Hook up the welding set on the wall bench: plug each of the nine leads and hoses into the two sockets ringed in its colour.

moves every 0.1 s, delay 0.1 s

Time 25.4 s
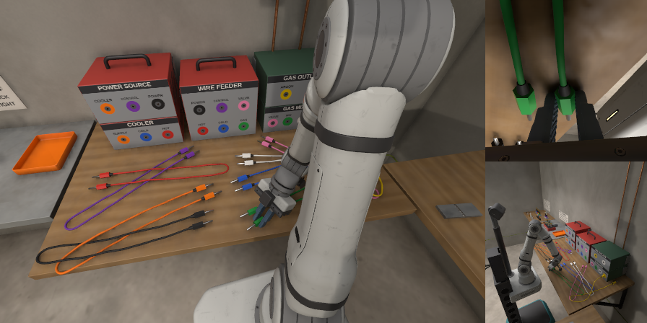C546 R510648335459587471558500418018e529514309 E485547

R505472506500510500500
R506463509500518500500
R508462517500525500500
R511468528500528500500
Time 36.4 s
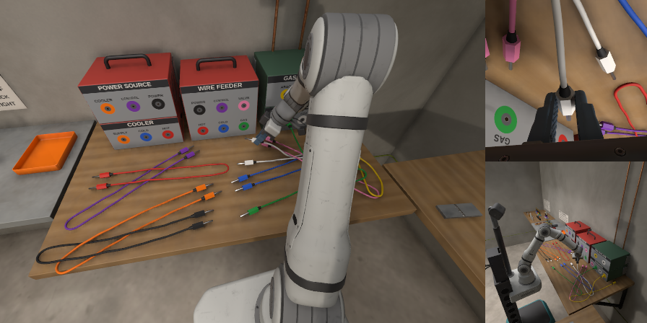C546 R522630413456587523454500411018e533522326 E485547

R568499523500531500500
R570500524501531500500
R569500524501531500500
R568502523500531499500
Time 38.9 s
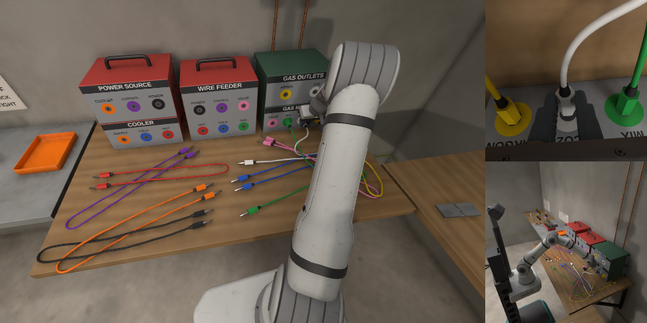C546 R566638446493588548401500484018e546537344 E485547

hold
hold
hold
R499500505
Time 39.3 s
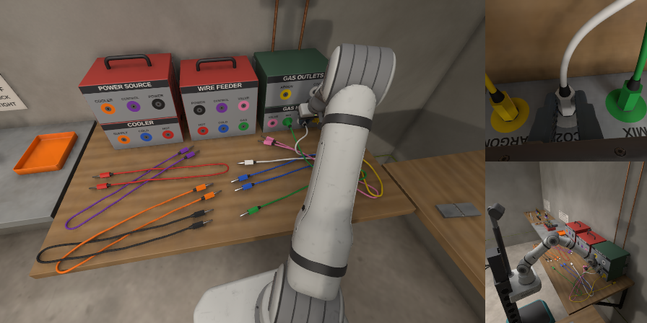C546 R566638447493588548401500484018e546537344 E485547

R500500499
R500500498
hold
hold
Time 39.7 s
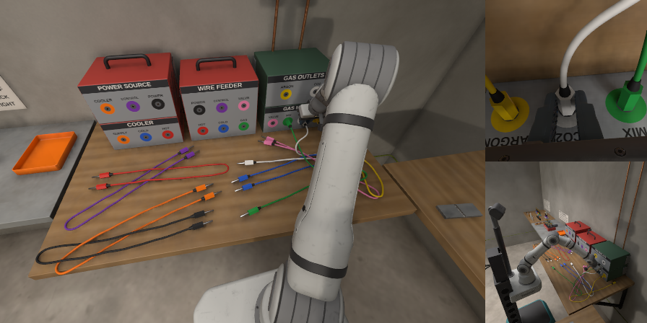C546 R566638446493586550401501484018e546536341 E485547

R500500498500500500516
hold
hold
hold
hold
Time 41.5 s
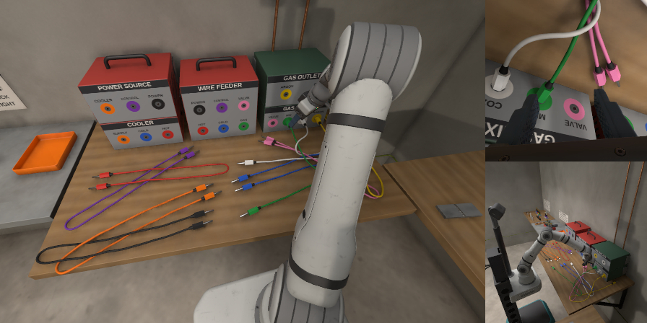C546 R547622423471593524439501421058e540525329 E485547

R470490467497470495500
R470490466498470495500
R470490467498469495500
R470489468498470495500
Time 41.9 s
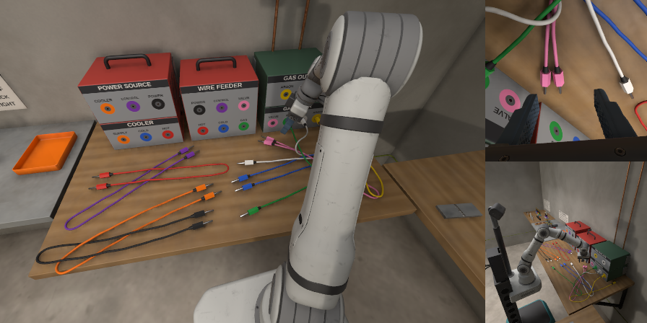C546 R536619412470595510471501404058e534520323 E485547

R472490469499472495500
R477492474499478496500
R484494482500485497500
R492497491500492498500
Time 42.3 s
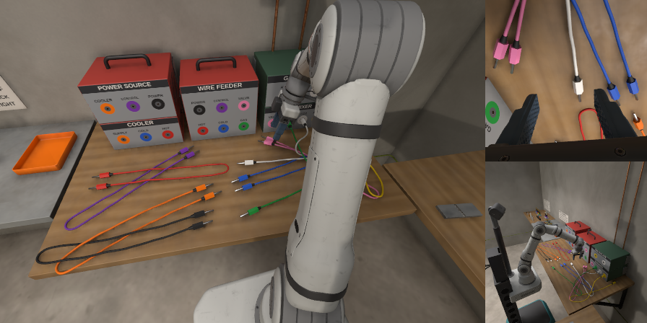C546 R526615401475597499506500400058e529517317 E485547

R497499497
hold
hold
hold
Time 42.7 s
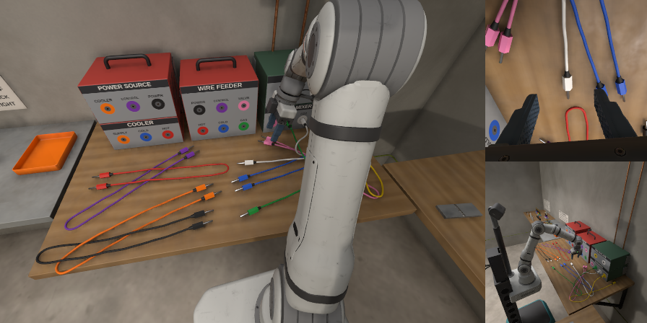C546 R524614399477597498511500401058e529517316 E485547

R495510499499500503476
R489522498499501506500
R480539498499501510500
R475548497499502513500
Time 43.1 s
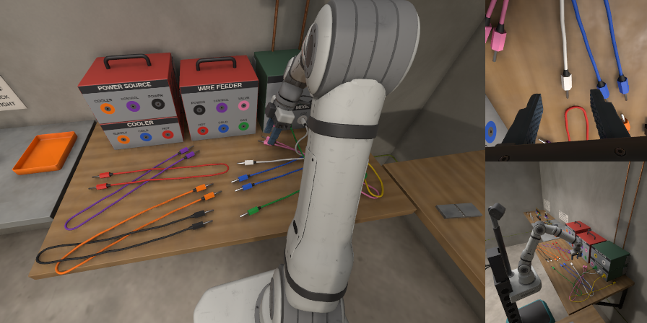C546 R520622399470595497510500400041e529519320 E485547

R472553496498502514500
R474549497499503513500
R478539498499502510500
R482530498500501507500
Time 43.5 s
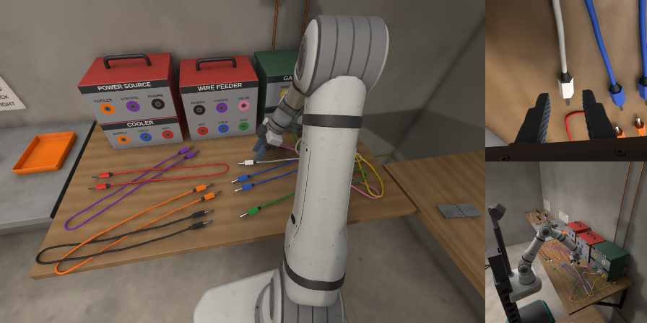C546 R510642398454588497507500400034e530525332 E485547

R487521499
R492514499
R496506500
hold
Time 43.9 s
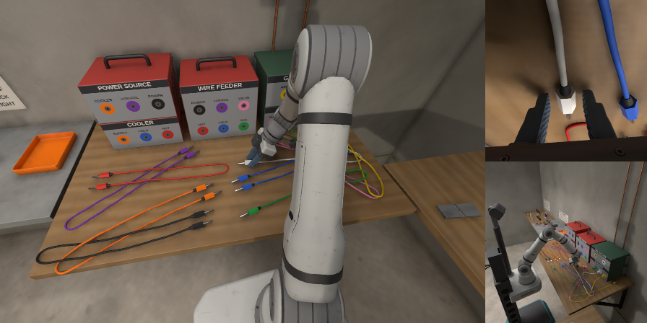C546 R506648397451587497507500400034e529528336 E485547

hold
hold
R500499500500500500466
hold
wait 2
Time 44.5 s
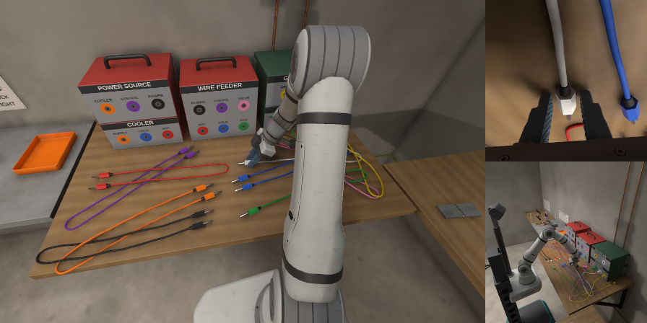C546 R506648397451587497507500400019e529528336 E485547

hold
hold
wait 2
R502494500500501500500
R505486500500503500500
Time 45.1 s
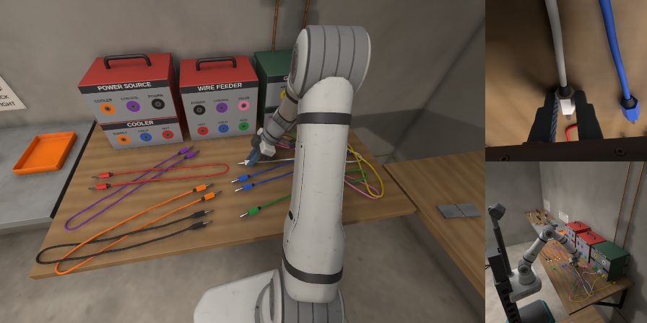C546 R506648397451587497506500400018e529528335 E485547

R507473501500509501500
R510463503500516501500
R517457508500522500500
R526458514500526500500
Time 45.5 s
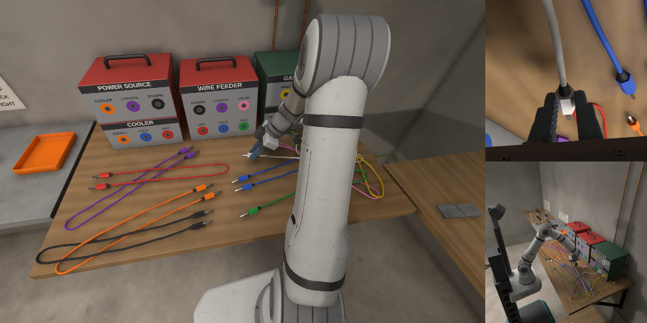C546 R510635399451587507487501401018e530521325 E485547

R539465521500528500500
R550473526500528501500
R557477529500528500500
R559478529500528500500
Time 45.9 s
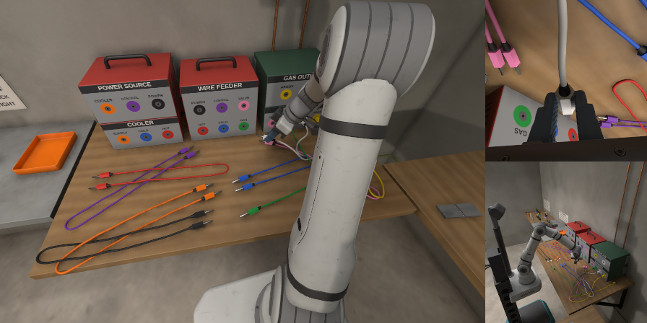C546 R528622408456586525450500413018e535518318 E485547

R559478528500528500500
R559478528500528500500
R559479528500528500500
R558478528501528499500
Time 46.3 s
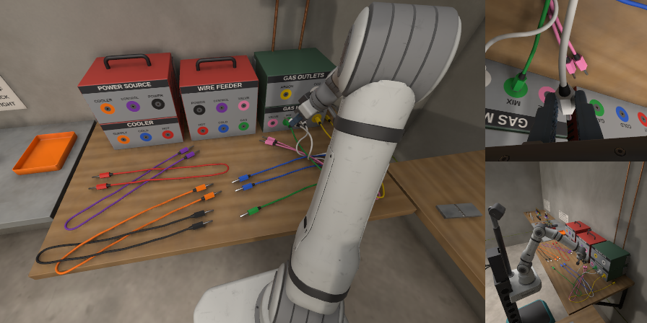C546 R552614419469586540421500439018e541519318 E485547

R556479528501528499500
R552480528501528499500
R537486529500525500500
R522491528500521500500
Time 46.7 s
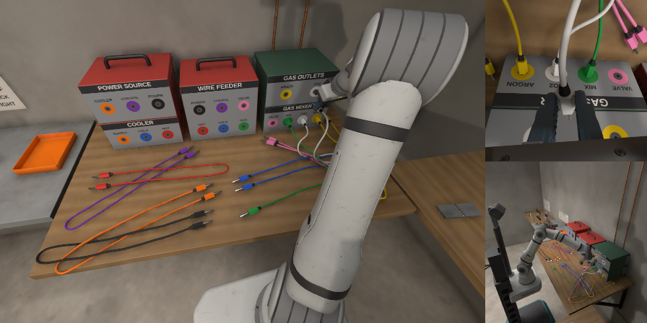C546 R573606429486586549404501472018e545521321 E485547

R507496523500513500500
R501498516501506500500
R499500508500502500500
R498500503
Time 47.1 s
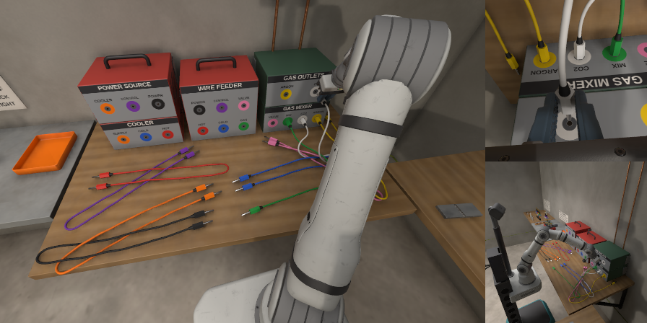C546 R575605437492586551401500484018e545524325 E485547

hold
hold
hold
R500500506
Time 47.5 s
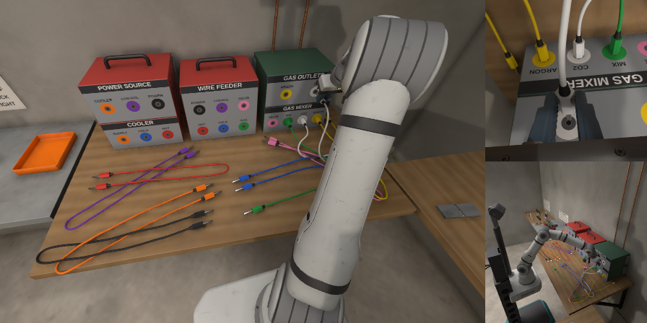C546 R575605437492586550401500484018e545524325 E485547

R499500513501501500500
R498500518
R497500517
R497499517
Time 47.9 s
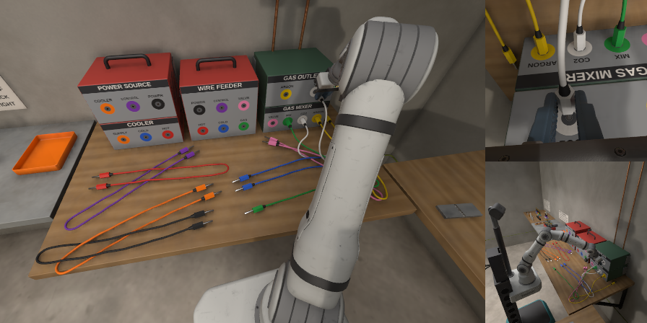C546 R574605443493586551401501485018e545526329 E485547

R497499518
R496499522
R496500522
R496500522
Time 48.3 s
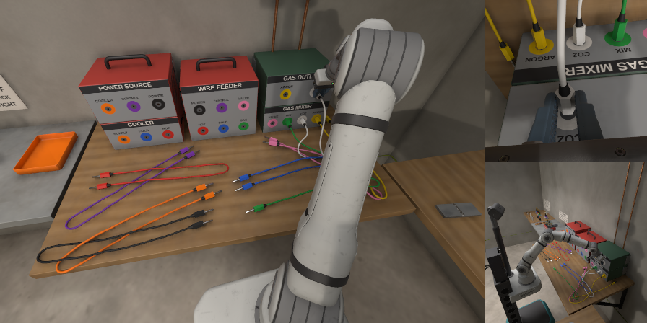C546 R573605447493587548401500485018e546530335 E485547

hold
hold
R498500513
hold
R499500508
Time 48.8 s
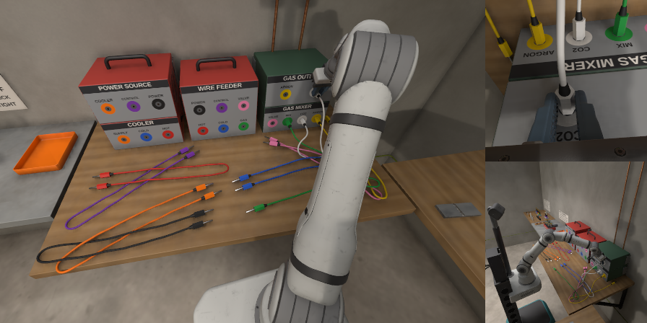C546 R573605449493587549401500485018e546530336 E485547

R500500501
R501500497
R501499497
hold
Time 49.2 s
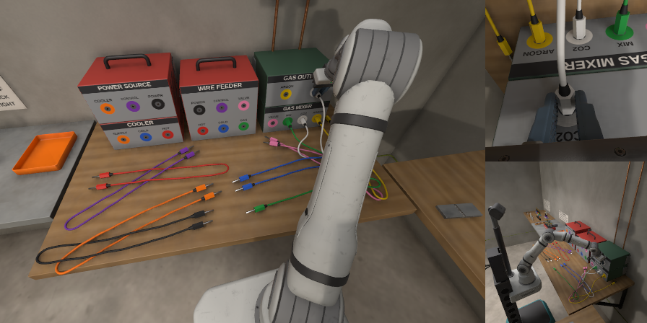C546 R573605447493586551401501485018e546529332 E485547

hold
R500499499
hold
hold
hold
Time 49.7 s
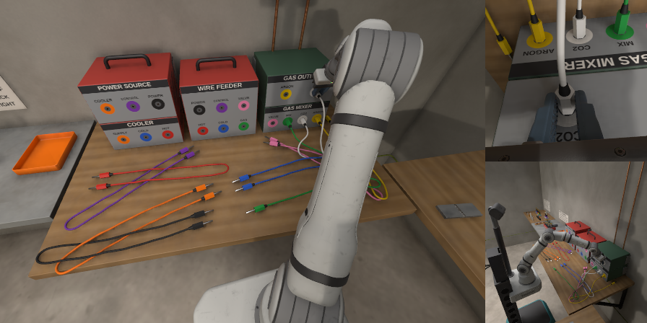C546 R573605447493586551401501485018e546529333 E485547

R500499499500500500516
hold
hold
hold
R500498499
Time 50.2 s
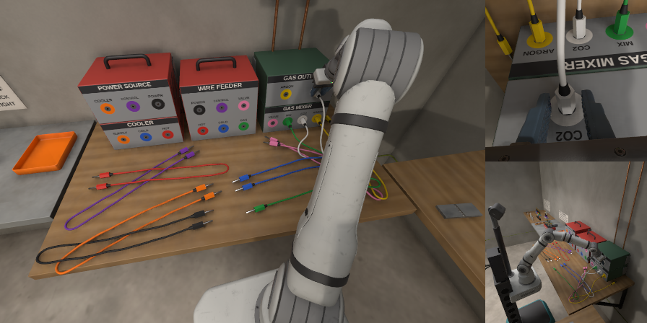C546 R573605447493586551401501485034e546529333 E485547

R501492496500499500500
R500484491500496500500
R497478484499489500500
R491480474497482499524
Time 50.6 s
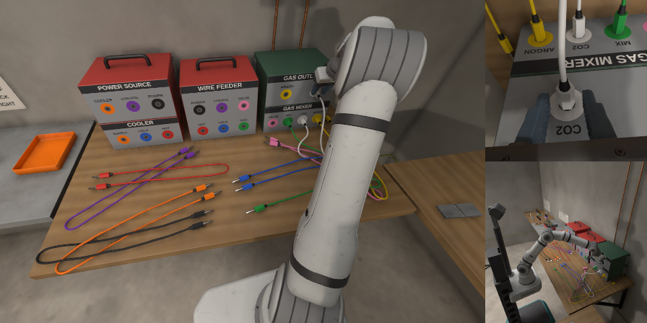C546 R573601445491586551402501482034e546527330 E485547

R484490463496476498500
R478502453495473498500
R475508449496471498500
R474511447496471498500
